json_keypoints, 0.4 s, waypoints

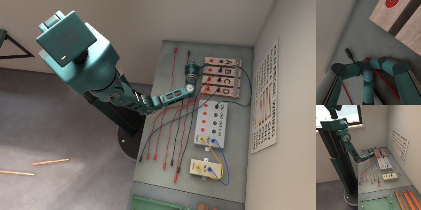R 91 497 25, -46 62 -64, 38 -51 -77, 2, tips 0 -5 151, 10 6 151, -10 6 151. Base. Camera 550 -42 1247, -33 15 -93, 70 70 -14
{"arm": {"points": [145.5, 422.6, 102.0, 86.4, 502.4, 33.7, 95.0, 490.9, 16.5], "thumb": [0.0, -5.1, 150.6], "index": [10.3, 5.9, 151.1], "middle": [-10.0, 5.8, 151.1]}, "base": [0.0, 0.0, 0.000]}

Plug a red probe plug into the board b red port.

{"arm": {"points": [142.0, 435.7, 155.4, 82.8, 509.5, 78.4, 111.6, 490.4, 50.7], "thumb": [0.0, -3.3, 149.4], "index": [-25.4, -14.9, 117.1], "middle": [25.0, -14.2, 117.1]}}
